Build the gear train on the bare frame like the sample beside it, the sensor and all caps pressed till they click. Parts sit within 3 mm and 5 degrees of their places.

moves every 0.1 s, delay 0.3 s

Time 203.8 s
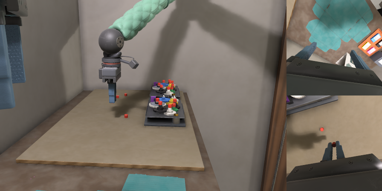C515 R476567475499600500494500400013e544442556 L464519318500600500536500407110e549466224

R554492519e508456496
R553493519e508461495
R553494519
R551496518
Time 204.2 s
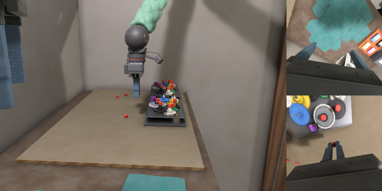C515 R498564483499600500494500400013e548417555 L464519318500600500536500407110e549466224

R549498517
R541501514
R532504511
R520506506
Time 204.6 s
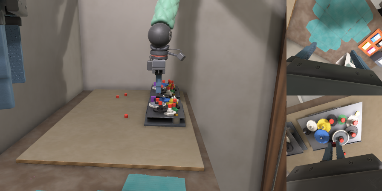C515 R520563492499600500494500400013e552402552 L464519318500600500536500407110e549466224

R511507503
R504504501
hold
hold
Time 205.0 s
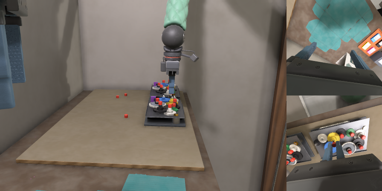C515 R527565494500600500494500400013e553401552 L464519318500600500536500407110e549466224

hold
R502500499
R502502499
R502504499
R501505500
